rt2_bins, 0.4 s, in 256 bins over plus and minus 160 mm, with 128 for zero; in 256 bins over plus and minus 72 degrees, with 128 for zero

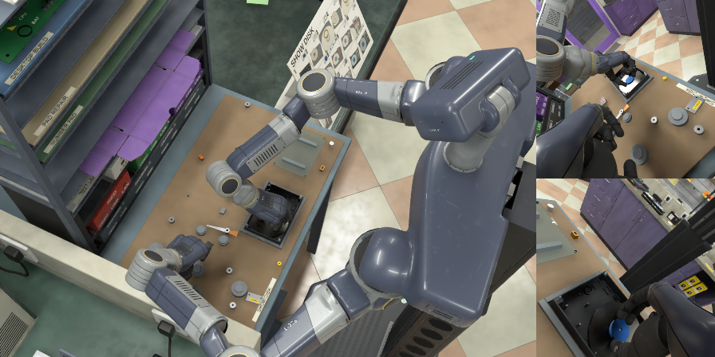R 376 21 919, -1 1 -100, -95 -33 0, 27, tips 16 23 125, 24 66 126, 6 66 126, -10 40 66, -21 40 59. L 469 247 985, 0 0 -100, 18 98 0, 21, tips 17 -21 107, 17 -72 108, 6 -44 74, -10 -41 66, -22 -39 59. Base. Camera 129 654 2359, 18 -45 -88, -90 -42 3

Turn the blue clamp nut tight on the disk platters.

0 128 128 125 128 128 125 230 130 145 124 127 124 126 128 125 126 128 128 126 128 128 126 128 128 128 128 128 128 198 128 128 128 128 128 128 128 128 128 128 128 128 128 128 128 128 128 128
